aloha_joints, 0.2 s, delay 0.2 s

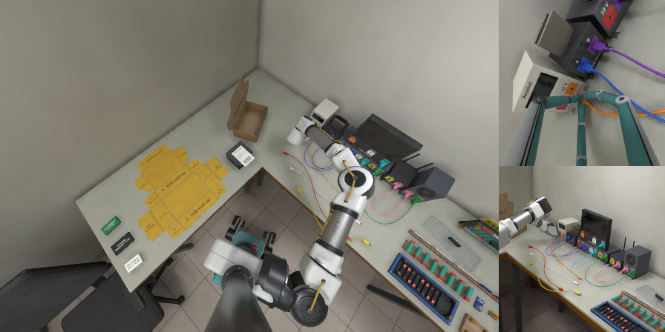R joints 112 9 -123 65 -120 62 95, 867 -93 43, 72 -31 -63, -58 24 -78, 5, tips 0 -5 197, 9 4 198, -10 5 198. Torso joints 233. Base. Camera 165 19 930, 34 16 -93, 42 -91 0
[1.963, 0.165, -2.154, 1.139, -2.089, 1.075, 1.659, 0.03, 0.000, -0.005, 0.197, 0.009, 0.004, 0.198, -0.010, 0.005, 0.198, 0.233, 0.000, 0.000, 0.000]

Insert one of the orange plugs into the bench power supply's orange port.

[1.961, 0.164, -2.153, 1.132, -2.090, 1.070, 1.654, 0.00, 0.000, -0.003, 0.196, -0.005, 0.002, 0.193, 0.003, 0.001, 0.193, 0.233, 0.000, 0.000, 0.000]
